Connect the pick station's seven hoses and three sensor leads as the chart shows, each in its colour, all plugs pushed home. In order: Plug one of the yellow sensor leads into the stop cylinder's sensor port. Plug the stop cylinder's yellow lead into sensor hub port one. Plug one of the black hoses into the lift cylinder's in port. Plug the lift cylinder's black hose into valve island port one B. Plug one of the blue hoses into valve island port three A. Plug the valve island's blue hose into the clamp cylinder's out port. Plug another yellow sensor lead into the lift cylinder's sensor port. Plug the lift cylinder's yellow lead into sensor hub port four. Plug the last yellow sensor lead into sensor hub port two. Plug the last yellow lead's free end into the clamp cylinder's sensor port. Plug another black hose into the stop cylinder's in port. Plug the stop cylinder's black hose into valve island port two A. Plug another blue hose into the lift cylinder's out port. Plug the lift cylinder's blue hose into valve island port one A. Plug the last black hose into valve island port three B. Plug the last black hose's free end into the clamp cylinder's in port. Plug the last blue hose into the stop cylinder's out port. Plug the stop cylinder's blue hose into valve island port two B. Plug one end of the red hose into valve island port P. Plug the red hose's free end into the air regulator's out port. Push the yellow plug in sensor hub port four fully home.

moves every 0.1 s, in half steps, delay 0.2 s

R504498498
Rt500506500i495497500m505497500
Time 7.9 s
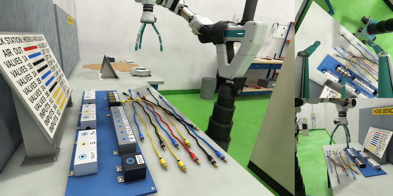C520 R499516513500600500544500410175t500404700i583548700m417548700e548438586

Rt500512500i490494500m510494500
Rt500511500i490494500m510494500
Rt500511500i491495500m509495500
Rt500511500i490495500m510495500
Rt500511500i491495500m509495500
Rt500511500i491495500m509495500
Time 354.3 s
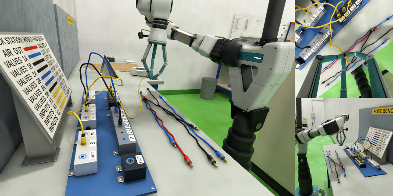C520 R507542431490599497580510560006t500495697i514509699m494502696e520484516

R409484625488442537500
R399486619484442539500
R392490616480442539500
R388492616476442537500
R386492616474442535500
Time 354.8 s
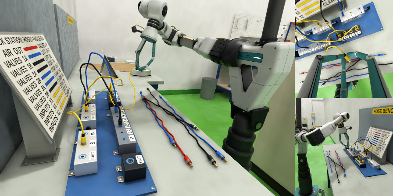C520 R489537456471594481545530584006t500496697i514509699m494502696e541496544

R382494612470444534500
R373502587464450534500
R365516557460458536500
R361532511456468536500
R363542475456480534500
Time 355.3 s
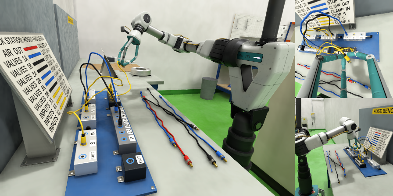C520 R465536475465579450502554584006t500496697i515509699m494502696e560508557

R367550447454486532500i479488492
R371556435454490530500e430522462
R384576432459494524500
R399592436467496520500
R431602446
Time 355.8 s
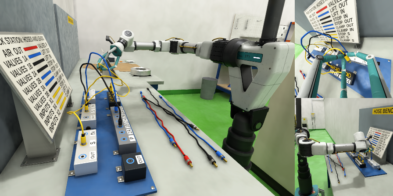C520 R437544468460552424477575563006t500496697i514510699m494503696e553511553

R458602460490500507500
R484584471
R495564482
R501538488
hold
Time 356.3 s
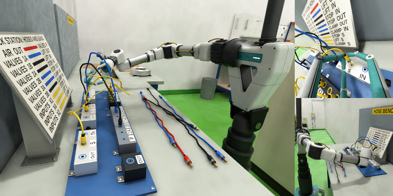C520 R425562460458540418471579553006t500496697i514510699m494503696e542519546

hold
hold
R504496498
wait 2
Ri480486491
R504494498
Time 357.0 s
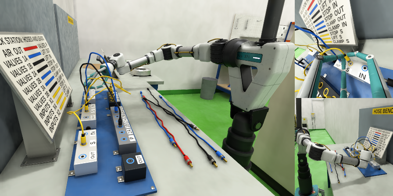C520 R424566459458540418471579553006t500496697i514510699m494503696e541521545

hold
hold
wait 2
R500500496496500496500
R498504494495500490500
R498508492493500486500
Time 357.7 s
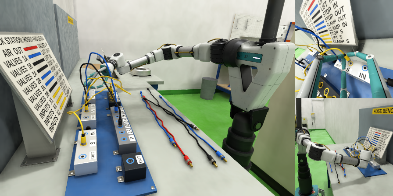C520 R425566459458540418471579553006t500496697i514509699m494503696e541521545

R498508494493500486500
R500504494495500490500
hold
hold
hold
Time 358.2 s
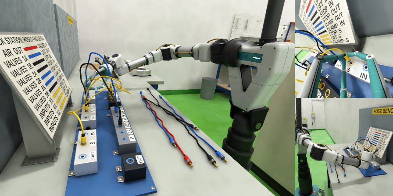C520 R424567458461539417477584550006t500496697i514509699m494503696e539522543

R504500498
R502502498502500498500
R502504496
R502502496
R504502496
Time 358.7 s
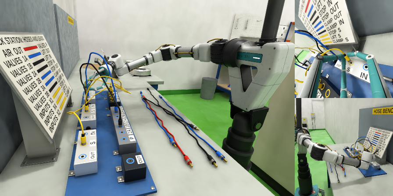C520 R424568458462539416479584550006t500496697i514509699m494503696e538522543

hold
R504502498
R504502502i479488491m512495495
R506504504
R506504506
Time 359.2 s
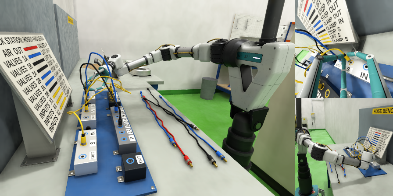C520 R424569457462540417479584550006t500496697i515509699m494502696e538522542

R506504506
hold
hold
hold
R504502504506500496500t500514494i476489490m513494495
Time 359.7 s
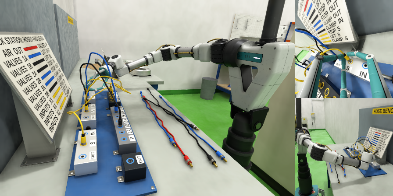C520 R424569458462540417479584550006t500495697i515508699m494502696e538523543

R506500506512500493500t500515494i475488490m514493494
R506500508519498489500
R505500510521498489500m515493493
R505502510517498491500
hold
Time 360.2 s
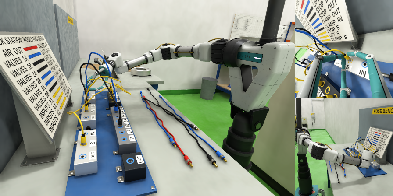C520 R425569459464546419481582554005t500495697i515508699m494502696e538521542

Ri474489490
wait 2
R504508500t500517493i472488488m518491492
R504510502t500518492i470487486m519490490
R504514502t500519492i469487486m520490490
R504516502
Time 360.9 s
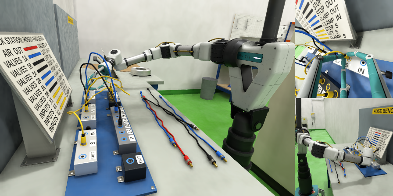C520 R425569460465551421483579558005t500495697i515508699m495502696e537519542

R504518502504500498500
R504518502
R504518502
hold
hold
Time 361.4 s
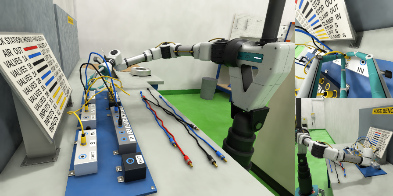C520 R425570461465551421483579559005t500494697i514507699m495501696e537519542

Rt500519492i471490488m518492491
R502516500
R502514500t500518493i472491489m517493492
R500514498
Rt500517493i473492489m516494492
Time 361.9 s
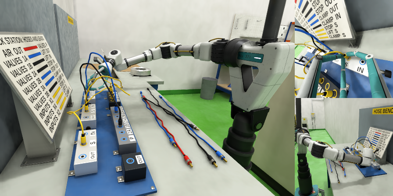C520 R425570461465551421483579559005t500494697i514507699m495500696e537519542

R502514498
hold
Ri474493490m515495493
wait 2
R504512498504500496500
R504512498508500496500
R504510496510498495500e490486491
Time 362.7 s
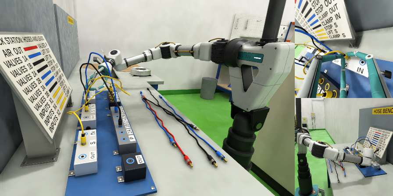C520 R425570461465551421483579559006t500493697i514507699m495500696e536519541

R504510496510498495500
R504510496508498494500
hold
hold
hold
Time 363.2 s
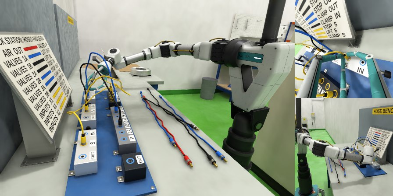C520 R425570460467555423484577562005t500494697i514507699m495500696e535517541

R504514500t500518493i471491488m517493492
R504518500t500520492i470490487m519492491
R504520500i469490487
R504522500
hold
hold
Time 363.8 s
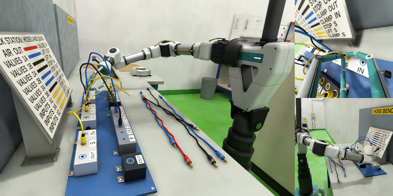C520 R425570460467556424485577562005t500494697i514507699m495500696e535516540

hold
R506516500t500521491i468490486m520491490
R504518500m521491490
hold
R504520500i467490486
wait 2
R504510500t500516494i476491491m516493493
R504502500t500506498i491497497m506498498
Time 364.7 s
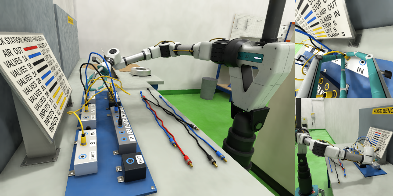C520 R425571460467555423484577562005t500494697i514507699m495500696e535517540

R506498502t500499500i500501500m499500500
R508496506t500499500i501501500m499501500
R509488513t500499500i501502500m498501500
R513480521t500499500i501502500m498501500
R516466529t500494500i504503500m494504501
R520456537t500494501i502501500m494505502
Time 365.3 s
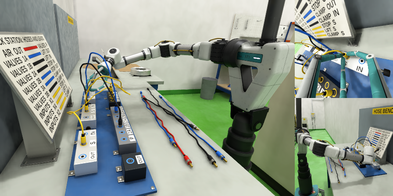C520 R426571461468557424485576563010t500490698i516508699m493501696e536516541

R525446549t500489501i505504500m490508502
R531438566502500500500t500486501i509506500m487510502
R536430580508498496500t500484501i512508501m485510502
R541422590516498493500i508504500m490507501
R541410594529496486500t500495500i502501500
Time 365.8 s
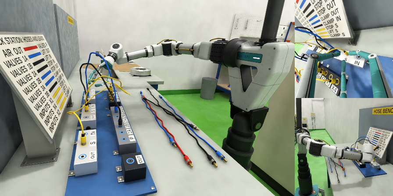C520 R429563470467557424485576563035t500476699i523513699m481510698e541514545

R543404590539496480500t500503500i496498500m504498500
R553422551537500480500t500510500i491495500m509495500
R566452504529506486500t500512500i490494500m510494500
R591476455525514489500t500510500i490494500m504497500
R610486424521518491500t500505500i496497500m504498500
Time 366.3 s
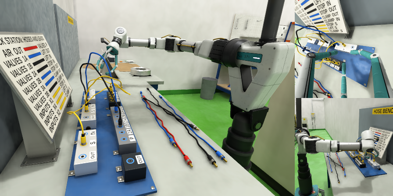C520 R438548488474571435490565575045t500472699i526515700m476514700e545507548

R625488407521522491500t500501500
R632492399521524491500t500507498i491495497m511494497e539498522
R634494399521524491500t500501500i498499500m502499500e524492509
R634494397521524489500t500504499i494497498m505497498e506486500
R632496399521526487500t500497501i503502501m496502501e490478491
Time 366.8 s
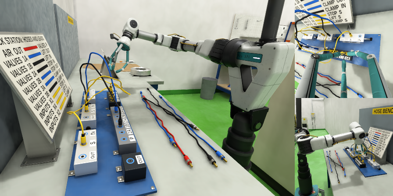C520 R458545476472582450504553585022t500483699i516509699m485508699e554506554

R632496399519526485500i503502501m497502501
R630496399519526485500
R632496401517526485500
R632498399517526485500e437436445
R630498401517528483500
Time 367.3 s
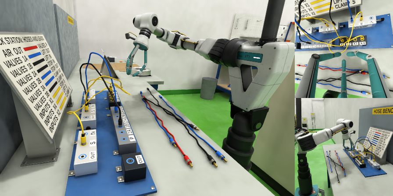C520 R484545456472590467524540589023t500482699i516509699m485509699e551501552

R630498401517528481500
R630500401515528481500
R630504401515528481500
R627512403513528481500e429420374
R621530406511528481500e435432366
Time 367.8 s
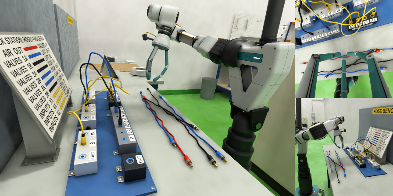C520 R510546437478596483544526586023t500482699i516509699m485509699e536485536

R617552410511526481500e439446363
R613572416509526480500
R607582418507524482500
R604586419507524482500
R602588423505524482500
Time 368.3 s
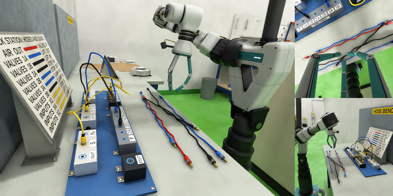C520 R534553419488599495562512578023t500482699i516509699m485509699e521471507

R586588437505520484500e465522374
R565586453503514488500e473528404
R540574472500508492500
R523560485
R510536493
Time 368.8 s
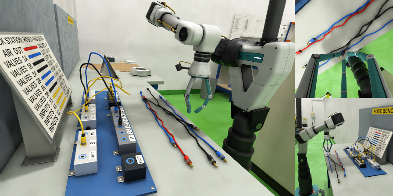C520 R552571405498600501574501568023t500482699i516509699m485509699e512472478

R506518498
hold
hold
R502498498
hold
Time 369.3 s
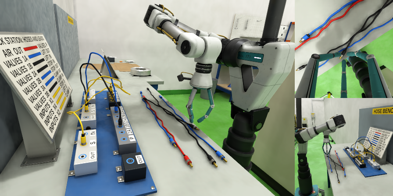C520 R555579403500600500575500567023t500482699i516509699m485509699e510476473

hold
hold
R500500498
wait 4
R505500490511502511500
R505500482521502521500
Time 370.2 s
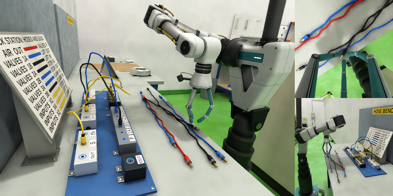C520 R555579403501600500575500567023t500482699i516509699m485509699e510476473

R506500470534500532500
R506502462542500538500
R506502460546500543500
R506506462548500545500
R506508464548500545500
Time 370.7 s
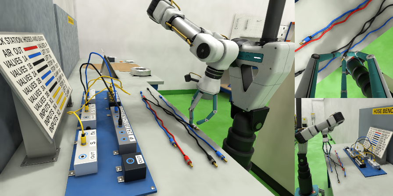C520 R554579400484597518575499566023t500482699i516509699m485509699e514470452

R506514468544500542500
R503522476532500530500
R503526486
R500526496
R500522500e495524490
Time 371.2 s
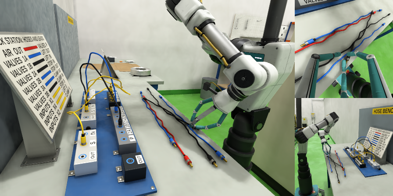C520 R553581395461580546575500566023t500482699i516509699m485509699e531470415

R494512496500498502500e486530497
R489506487e482528503
R483500483e484522505
R481500481e488514505
R479498481e494506504
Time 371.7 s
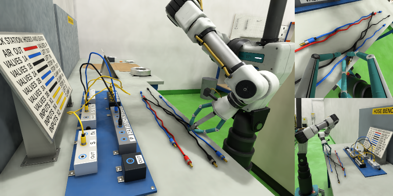C520 R552585394459578547575500566023t500482699i516509699m485510699e531475412

R481498481
R487488485
R496478494498500500500m499499500
R506468506490500493500
R511464521483500485500
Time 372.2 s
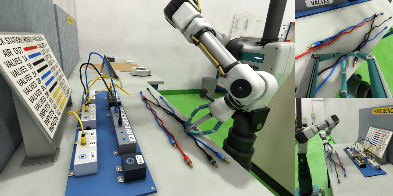C520 R547584391459578547575500566023t500482699i516509699m485510699e530477412

R512468535469500472500
R514478545460500464500
R515486553452500457500
R517492555452500455500
R517494551456500458500
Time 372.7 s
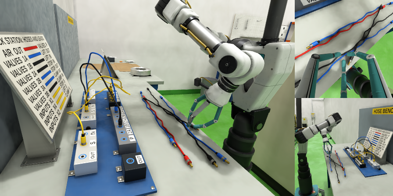C520 R550579395471590532575500566023t500482699i516509699m484509699e522472428

R514496543462500464500
R512498531469502472500
R509498521477502481500
hold
R506498504494500494500
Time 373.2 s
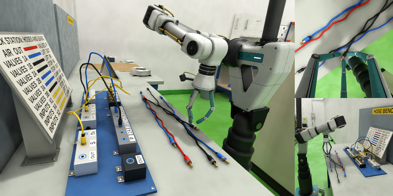C520 R554579402494600506575500566023t500482699i516509699m484509699e509478465

hold
hold
hold
hold
hold
R502500500
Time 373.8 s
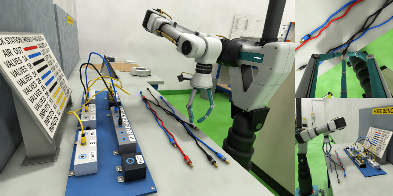C520 R555579403500600500575500566023t500482699i516509699m484509699e508480473

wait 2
R502508498504500502500t500498500i502501500m498501500
R504518498508500506500
R504526498508498506500i501501500m499501500
R504530496508498506500
R504528498
R504526498e497506486
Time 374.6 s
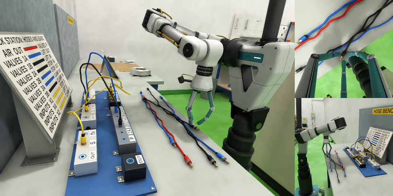C520 R555582403498600503575500566027t500480699i518510699m483510699e508481469

R502520500
R502516500
hold
hold
Rm499501501
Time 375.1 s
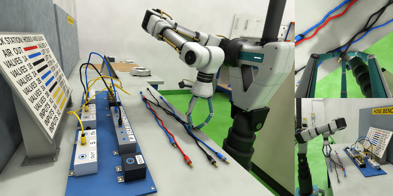C520 R555587403496600505575500567027t500480699i517510699m483510699e508482465

hold
hold
Rm499501502
R502502500t500502500i498499500m500500501
Rt500504500i496498500m502499501
Rt500504500i496498500m503499501
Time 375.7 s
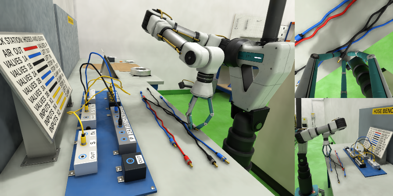C520 R555587403497600504575500567026t500480699i517510699m483510699e508482465

Rt500504500i496497500
Rt500504500i496497500m503498501
Rt500499500i501500500m503498501
Rt500501499i499499499m499500500
Rt500507498i491494497m507496498
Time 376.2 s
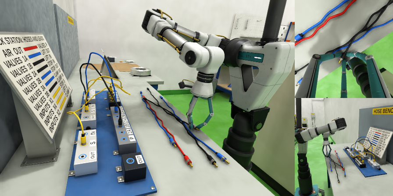C520 R555587403497600504575500567019t500484700i513508700m485509699e508482465

Rt500514496i483489494m514492495
Rt500518494i479487491m519489493
R502502500498500500500
R500498504490500491500t500518494i489488494m511489495
R498496506479502481500i490487494
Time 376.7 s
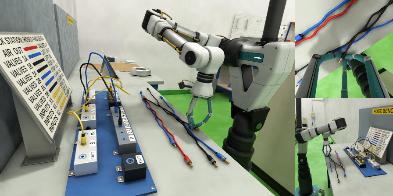C520 R555587403496600504575500567008t500486699i504507697m494507697e508482465

R493494510469502472500m510489495
R491492510468500470500
R496486508475500479500
R500478502489500489500i491486495m510488495
R506464496504500504500
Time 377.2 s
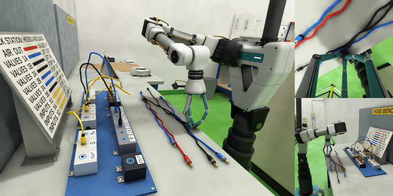C520 R555586404510599489575500566008t500486699i504507697m494507697e507489484

R509450490517500515500
R509444488523500521500i491485494m509488495
R509444488525500523500e515418411
R508460492519500517500
Ri492485494m508487495
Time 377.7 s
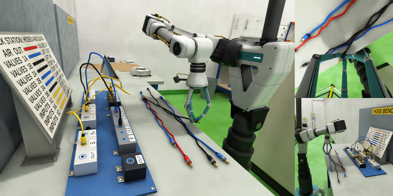C520 R555579403506600493575500566008t500485699i504506697m494506697e508485483

hold
hold
hold
R502498500
Rt500519493i493484495m507487495
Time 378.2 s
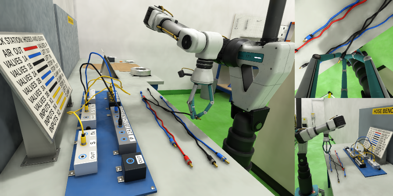C520 R555575403500600500575500566007t500485699i504506697m494506697e510477475

R488498491502512502500
R469496482504530502500
R445500471506550504500
R430504468506564504500
R422518470506568504500
R421532476506566504500t500520493i494484495m506488496
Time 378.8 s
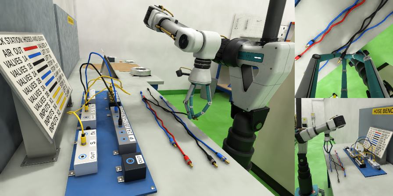C520 R551575401499600501583500556007t500484699i504505697m494505697e510477474

R437546483506552502500e493518490
R458552490504536502500e493520488
R480546495e493524490
R492536498i495484495m505488496e492520498
hold
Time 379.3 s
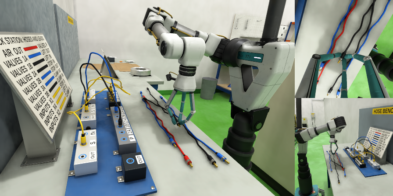C520 R537581397499600506598499519007t500484699i504505697m494505697e509479471

R502510498
hold
hold
hold
Ri496484495m504487496
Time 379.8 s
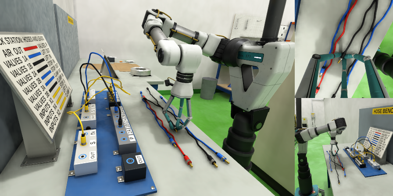C520 R535586397499600506599500515007t500484699i504505697m494505697e508481470

Rt500514496i496492498m503492498
Rt500503499i499498499m501498499
Rt500499500i501500500m499500500
Rt500499500i502500500m499501500
Rt500499500i502501500m498501500
